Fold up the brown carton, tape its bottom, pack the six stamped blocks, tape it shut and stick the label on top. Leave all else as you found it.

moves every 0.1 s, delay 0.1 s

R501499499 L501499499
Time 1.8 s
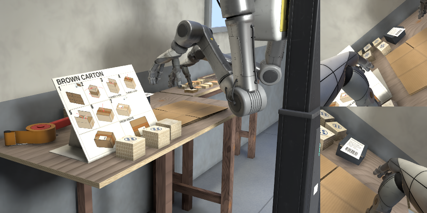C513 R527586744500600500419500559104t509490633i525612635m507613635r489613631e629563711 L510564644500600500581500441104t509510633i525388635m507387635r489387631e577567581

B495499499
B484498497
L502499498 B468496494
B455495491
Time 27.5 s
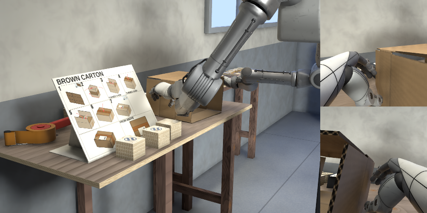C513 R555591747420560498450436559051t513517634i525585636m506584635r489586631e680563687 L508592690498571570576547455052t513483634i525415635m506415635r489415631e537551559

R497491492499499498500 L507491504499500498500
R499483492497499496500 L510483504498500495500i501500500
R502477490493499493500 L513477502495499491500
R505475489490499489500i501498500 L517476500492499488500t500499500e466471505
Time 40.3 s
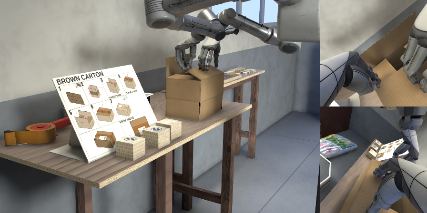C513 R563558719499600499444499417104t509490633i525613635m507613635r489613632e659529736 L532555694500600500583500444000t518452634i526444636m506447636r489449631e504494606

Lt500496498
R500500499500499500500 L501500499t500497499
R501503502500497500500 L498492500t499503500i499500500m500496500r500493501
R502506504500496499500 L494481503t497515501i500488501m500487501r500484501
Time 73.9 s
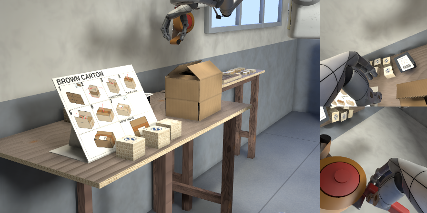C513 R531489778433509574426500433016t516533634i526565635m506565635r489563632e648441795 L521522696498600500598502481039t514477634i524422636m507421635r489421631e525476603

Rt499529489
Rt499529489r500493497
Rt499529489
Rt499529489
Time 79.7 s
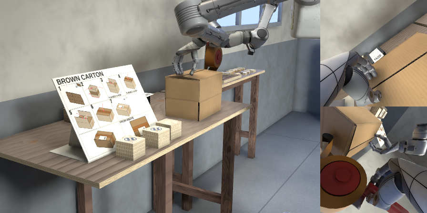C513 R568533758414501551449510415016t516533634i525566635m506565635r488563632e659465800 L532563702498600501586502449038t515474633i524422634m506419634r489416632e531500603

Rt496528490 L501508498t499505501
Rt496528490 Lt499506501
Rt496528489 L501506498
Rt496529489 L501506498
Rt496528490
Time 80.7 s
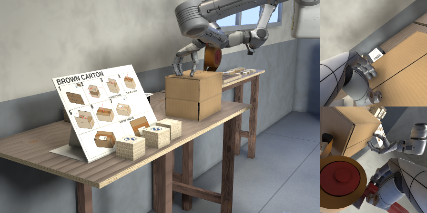C513 R567533757414501551450509414016t516532634i525565635m506564635r489563632e657465800 L532564703499600501586502449040t514475633i524420635m506418635r489416632e531500603

R494499489488500508500t496529489i498486495
R496499493486499509500t496530489i498488496r500492497
R499499496487500508500t496531489i499491497
R500498497489500507500t497532488i499493497m500493497r500490496
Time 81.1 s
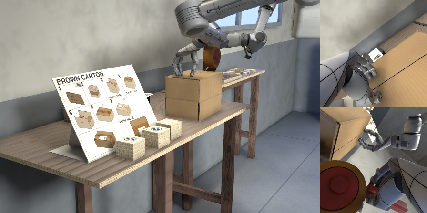C513 R564533753414501551449490414017t515530635i525561634m506564635r489566633e652471799 L532564703499600501586501449041t514476633i525419635m506419635r489416632e531500603

R500496498493500505500t497533488i499494498
R500493498t497533488i499495498
R499487497t497533488r499488495
R499482497498499501500t497533488i499496498e502489500
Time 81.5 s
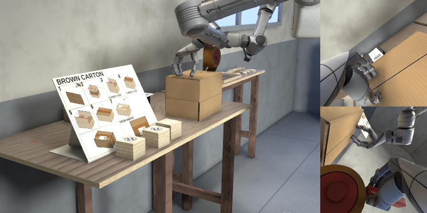C513 R564532753414500551450479416017t515529635i525560633m507564635r490568633e652473799 L532564703499600501586501449041t514476633i525419635m506419635r489416632e531500603

R499479497t497533488e504485500
R499479496500500500500t497533488r499489495
R498483495502500499500t497533488i499496499
R497487493505499497500t498533488
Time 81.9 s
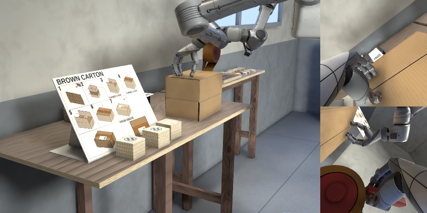C513 R564525753414501551450480416017t515529635i525560633m507564635r490568633e655468800 L532564703499600501586501449041t514476633i525419635m506419635r489416632e531500603

R495491490507499496500t498533488r499490496
R495492489507500496500t498534488
R494494488505500497500t498533488r499491496
R492494486503500499500t498533488
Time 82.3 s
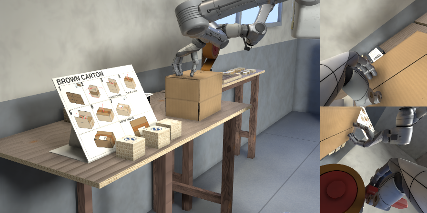C513 R562521750414501551449492414017t515529635i525561634m507564635r489567632e655464799 L532564703499600501586501449041t514476633i525419635m506419635r489416632e531500603

R491495483501500500500t498533488
R490497481501499499500t498533488r500492497e479506498 Le502506501
R490499481502499499500t498533488e477505497
R489500481502500499500t498533488
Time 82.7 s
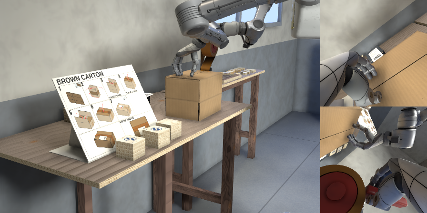C513 R559519744414501551449498414017t515529635i525561634m507565635r489569632e649466799 L532564703499600501586501449041t514476633i525419635m506419635r489416632e531500603

R489500480502500498500t498533488
R489500480502500498500t498533488i500497499
R491501482502499499500t498534488
R493501486501499499500t498534488r499489496
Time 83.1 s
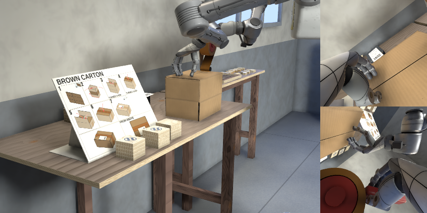C513 R554520737414501551449505414018t515528635i525560633m507565635r490571632e640469797 L532564703499600501586501449041t514476633i525419635m506419635r489416632e531501603

R496501490t498534488i499498499
R498501495498500501500t499534488
Rt499534488r499490496
Rt499534488
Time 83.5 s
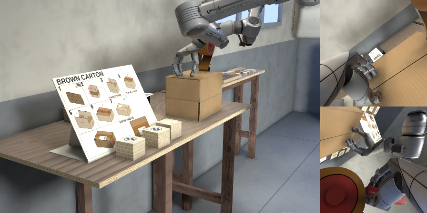C513 R552519733414500551449509414018t515529635i524560633m507565635r489570632e635470796 L532564703499600501586501449041t514476633i525418635m506419635r489416632e531501603

Rt499533488
R500504498t499533488r500491497 L502504497501501501500t500497500i499505500m500504500r500505500
R499505497497500501500t499533488 L505498494502501503500t500489498i499510499m500506499
R498505494496500501500t499534488 L511493490505503506500t501480496i499515498m500509499
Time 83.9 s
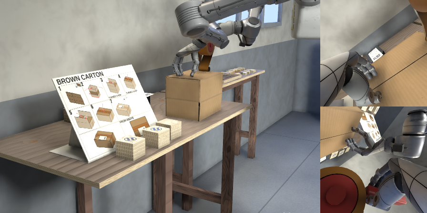C513 R552519732414500551449508414018t515529635i524561633m507565636r489571632e635470796 L533564702499600501586502448037t515474633i525421635m506420635r489419632e531501603

R497505491t499534488m499491496 L518490485508505509500t501483496m500506499
R495505487t499534488e483510494 L522491482511506511500t498512503i501493501m500497501e503510476
R493504485t499534488i500498500r499489496e479510493 L524495481512507512500i501489502e505513475
R494504486498500500500t499534488 L519498485510506510500
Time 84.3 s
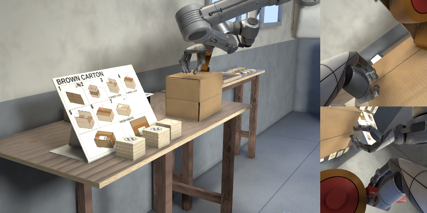C513 R550520729414500551449507414019t515528635i524560633m506566636r489572632e631473795 L540560697485598514580520444025t516467633i525427634m506424635r489421632e532504596

R497505492t499534488 L510500492
R500504498498500501500t499534488r500490496
Rt499534488
Rt499534488i500499499
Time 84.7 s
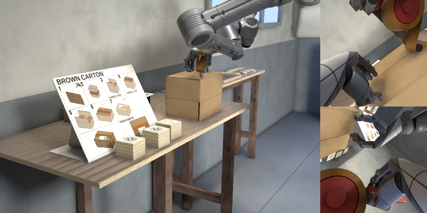C513 R548520726414500551449508414018t515528635i525560634m506566635r489572632e627474793 L543560694480596521576529442039t514477634i525421635m506422635r489421632e533508591

Rt499534488r499491497
R500499499500500500500t499534488
Rt499534488
Rt499533488i500497499m500490496r500491497
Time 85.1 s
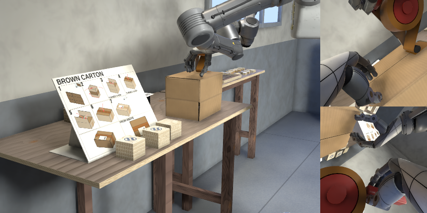C513 R548519726414499551449509414018t515531635i525562634m506566636r488571631e627474793 L543560695480596521576529442039t514477634i525421635m506422635r489421632e533508590

Rt499531488i499495498m500489495
Rt499531488
Rt499531488
R500503496500500500500t499531488i499495499 L503499498502501502500
R498505493501500499500t498531488 L506499497504502504500
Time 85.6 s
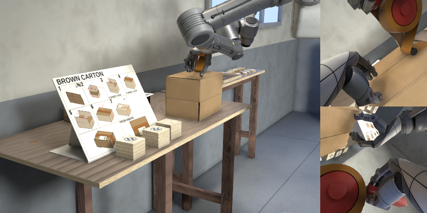C513 R548519726414499551449508414017t515531635i525563634m506567635r488571631e627473793 L543560695479596521576529442039t514477634i525421635m506422635r489421632e533508590

R495507488501500498500t498531489 L510499497506504506500
R492508483502501497500t499531488 L513499499509505509500
R488509479504501496500t499532488e470510485 L514500502510506510500
R486509475505500496500t499532488i500497499e466509482 L513500506511507511500e507513498
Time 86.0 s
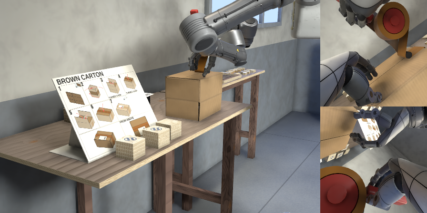C513 R545520721414499551449514415018t515530635i525561634m506566635r488572631e621476791 L547559695471590532569543442040t514477634i525421635m506422635r489421632e535512588

R484508472505500496500t499533488r500491497e464509479 L512501509511507511500e506511500
R483506469504500496500t499533487i500498499e463509475 L512500510511507511500e506511502
R482506467504500497500t499534488e463509473 L512500510511507511500e506511503
R482506466504500497500t499533488e464508471 L511500510511507511500e506511504
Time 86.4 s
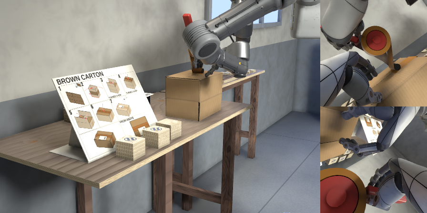C513 R538523709414500551450526417018t515529635i525561634m507566635r489572631e606478782 L552559699461578549554562443040t514477634i525421635m506422635r489421632e538517588

R482506466504500497500t499533488i499499500e466507470 L511500510511507511500e506510505
R481506466504500497500t499533488e469506469 L511501511511507510500e505508507
R481505467504500497500t499533488e472506469 L510501509509506509500
R483505468503500497500t499533488i500497499e475504470 L506500506507504507500
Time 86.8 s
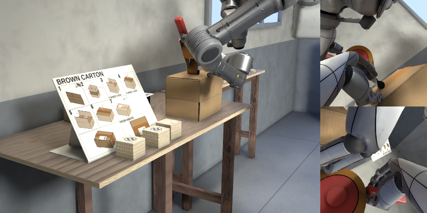C513 R530525695414499552452536420018t515530635i525562634m507567635r489572631e591480768 L556558705455563564538578450040t514477634i525421635m506422635r489421632e541522591

R487503473502500498500t499533488e481503476 L500499508
R491502481501500499500t499533488e488502484 L493499512501501501500
R494502487500499499500t499533488r500491497e493501490 L485498521
R495501491t499533488i499498499e495500492 L477498529
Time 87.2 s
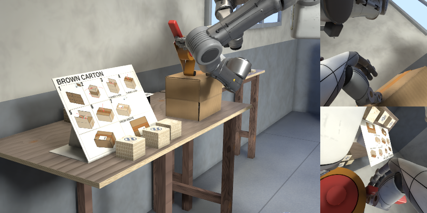C513 R524526685415500552453543423018t515530635i525561634m507566635r489572631e582481757 L554558709454557568532582453040t514477634i525421635m506422635r489421632e541523594

R496500492499500500500t499533488 L476500530
R496501492t499533488 L479504524
R495501489500500500500t499533488i500497499r499492498 L488507514
R494501486t499533488 L495508505r500499499
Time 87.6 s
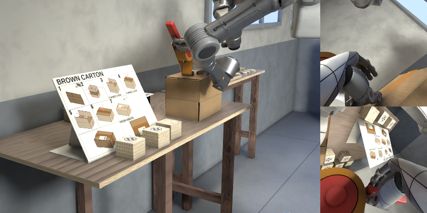C513 R522527682414500552454544423018t515530635i525562634m507566635r489572631e580480753 L545559721454557568532582453037t514475634i525421635m506422635r489421632e540520601

R492501484500500500500t499533487 L499506501
R491502483500500500500t499533487i500498499 Lt499508501
R491502485500500500500t499533487 L501503501t498510501
R493501488t499533487r500491497 Lt498512501
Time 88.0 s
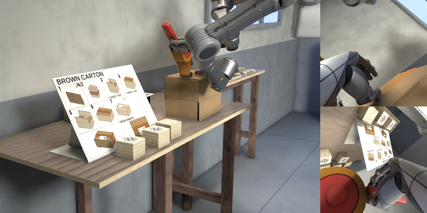C513 R518527675415500552454547425018t515530635i525562634m507567635r489573632e576481747 L544560721454557568532582453032t515470633i525421635m506422635r489420631e541521602

R497500493499499500500t499532488m499488495 Lt498514501
Rt499532488 Lt497515502
Rt499532488 Lt497517502
Rt500532488 Lt497518502
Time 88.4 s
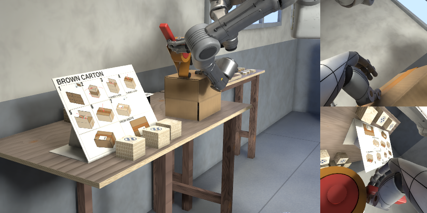C513 R516528672414500551455549425018t515530634i526562634m506567635r489573631e575482743 L544560721454557568532582453033t515470633i525421635m506422635r489420631e541521602

Rt500532488 Lt497519502
R499500499t500532488e499499498 Lt497520502
R498500496t500532488 Lt496521502
R496500492t500532488 Lt496522501
R494500489t500532488 L501505500t496523501
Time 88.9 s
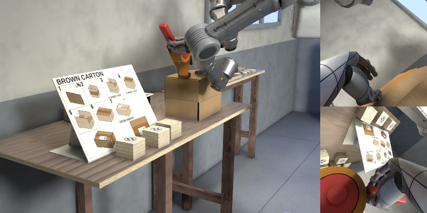C513 R516528671414500551455548425018t515530634i526562634m506567635r489573631e574481742 L544560721454557568532582453034t515472633i525421635m506422635r489420631e541521602

R493500487499500500500t500532488 Lt496524501
R493501486501500499500t500532488 Lt496525501
R494501487502500499500t500532488
R496500490502500499500t499528489i498491497m500487495r500495499 Lt496526500
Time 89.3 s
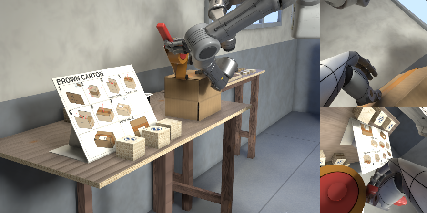C513 R513528666414500552456550426016t516534634i526566635m506567635r489569630e572481737 L544560721454557568532582453035t515472634i525421635m506422635r489420631e541521602

R498498495502500499500t498523491i497475492m500486494r500501501 Lt496527500
R501498498t498523491i497477493 Lt495528500
Rt498523491i497478493r500499500 Lt495529500
Rt498524491i496481494 Lt495529500
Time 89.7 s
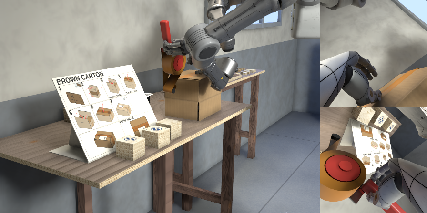C513 R512529663414500552456552427017t516536633i527571636m506567636r489566630e571482734 L544560721454557568532582453035t515473633i525421635m506422635r489420631e541521602

Rt498525491 Lt495530500
Rt498525491 Lt495531499
R501499501t498525490i498480493r500499500
R500499503t498525490 Lt495531499
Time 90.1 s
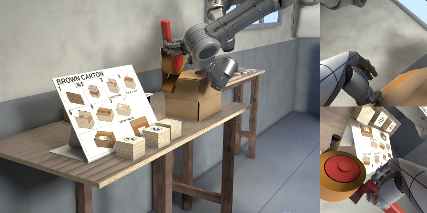C513 R512529663414500551456552427017t516535634i526571636m506566636r489565630e571482734 L544559721454557568532582453036t515474634i525421635m506422635r489420631e540520602

Rt498525490
Rt498525490r500498500
Rt498525490
R501499500t498526490 Lt495529499
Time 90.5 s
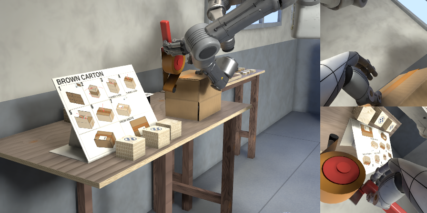C513 R512529664414500551456552427017t516535634i527570636m506566636r489564630e571482734 L544559721454557568532582453037t514475633i525421635m506422635r489420631e540520602

Rt498526490r500498500 Lt496528500
Rt498526490 Lt496526500
Rt498526490 Lt496525500
Rt498526490r500497499 Lt496524500
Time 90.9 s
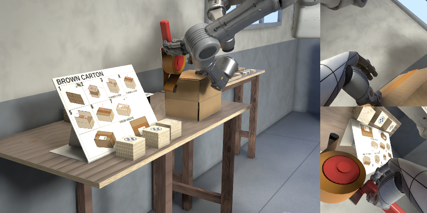C513 R512529663414500551456552427017t516535634i527570636m506566636r489564631e571482734 L544559721454557568533582453037t515474633i525421635m506422635r489420631e540520602

Rt498526490 Lt496524500
Rt498526490 Lt496523500
Rt498526490i496481493 Lt496522500
Rt498526490
Rt498526490 Lt497521500
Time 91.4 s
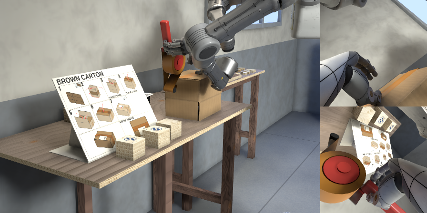C513 R512529663414500551456552427017t516535634i527570636m506566636r489563631e571482734 L544559721454558568533582453036t515474633i525421635m506422635r489420631e540521602

Rt498526490i497480493
Rt498526490 Lt497520500
Rt498526490 Lt497519500
Rt498526490
Rt498525490 Lt497518500
Rt498525490
Rt498526490 Lt497517500
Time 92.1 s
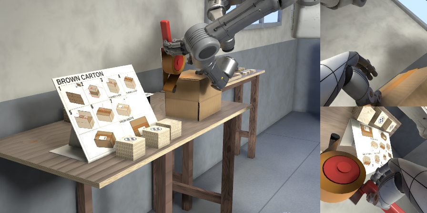C513 R512529663414500551456552427017t516534634i526569636m506566635r489563630e571482734 L544560721454558567533581452036t515474632i525421635m506422635r489420631e540520602

Rt498526490
Rt498526490
Rt498526491
Rt498526491 Lt497517500
Rt497526491 Lt497516500
Rt498526490m500489495
Rt498526490 Lt497516501
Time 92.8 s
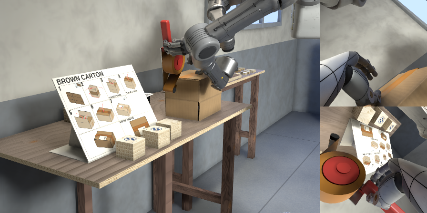C513 R512529663414500551456552427017t516534634i526569636m506565635r489562630e571482734 L544560721454558567533581452035t515473631i525421635m506422635r489420631e540520602

Rt498526490
Rt498526490
Rt497526490
Rt497526490
Rt497526490 Lt497515501
Rt497526490
R501499501t497526490 Lt497516501
R503494504501500499500t497526490 Lt497517502
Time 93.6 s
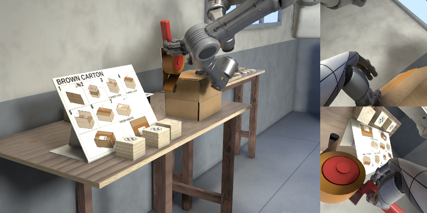C513 R512529663414500551456552427017t516534634i526569636m507565635r489562630e571482734 L544560721454558567533581452035t515473631i525421635m506422635r489420631e540520602

R507488508502500499500t497526490i496480493e501488507
R511479514502500499500t497526490e503481514
R515472519503500499500t497526490e505475519 Lt497518502
R518473523505501497500t497525490i498479492e507475521 Lt497519502
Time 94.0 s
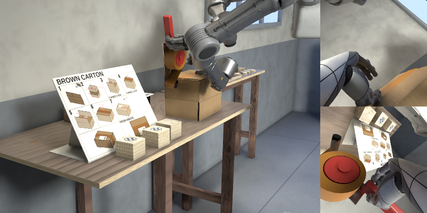C513 R515523667414501551457554427017t516534634i524569636m506565635r489562630e572477738 L544560721454558568533582452035t515472631i525421635m506422635r489420631e541521602

R519479526507501496500t497525490e509477522
R517492527508501495500t497525490e509483520 Lt497520502e500499503
R514504525508501495500t497526491i497480493e507489515 Lt496521503
R506512515504501498500t497526491r501498499
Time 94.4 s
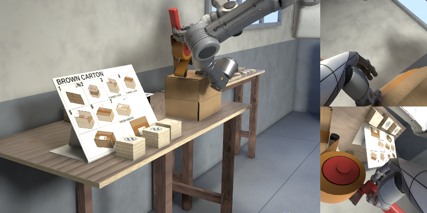C513 R522517678414501551460563433017t516534634i526569636m506565635r489562630e575468747 L544560721454557568532582453035t515473632i525421635m506422635r489420631e540520602

R498515503499500501500t497526491m500490496 Lt496521502
R492515494494500504500t497526491
R490514489491500506500t498529489i498485494m499492496r500499500 Lt496523501
R490511487490500506500t498531488i498488495
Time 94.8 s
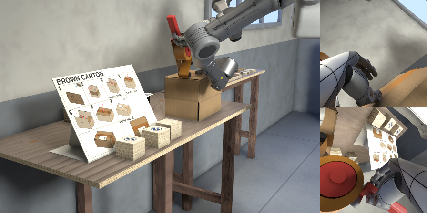C513 R520522679414500552458559431016t515531635i525563634m507564635r490563630e576472748 L544560721454557568532582453035t515473633i525421635m506422635r489420631e540520603

R490509486491500505500t498531488i499490496r499496499 Lt496524501
R491507486493500504500t498531489i499492497r499494497 Lt496525501
R492506486495500503500t498531489r500492497 Lt496525501
R494504488496499502500t498532489i499495498e497507492 Lt496526501
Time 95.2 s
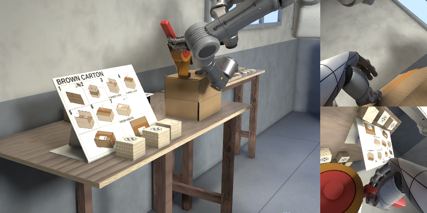C513 R516526673415500552455550426017t515529635i525560633m506565635r489569632e575480745 L544559721454557568532582453036t515473634i525421635m506422635r489420631e540520603

R496503492t499532488r500491497e498504495
R498502496497500501500t499533488e499503497 Lt496527500
Rt499533488r499491496
Rt499533489i499496499 Lt495528499
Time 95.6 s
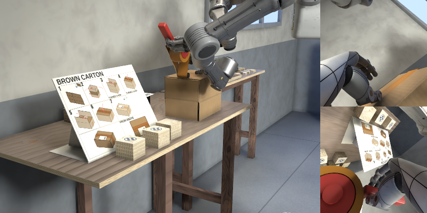C513 R515527670415500552454548425018t515529635i525560633m506565635r490569632e574481741 L544559721454557568532582453036t515474634i525421635m506422635r489420631e540520603

Rt499533489
Rt499533489m500491497r499492497 Lt495529499
R500500500499500500500t499533488
R501500501502500498500t499533488i499497498
R501499501506500496500t499533488i499496498m499491496 Lt496527500
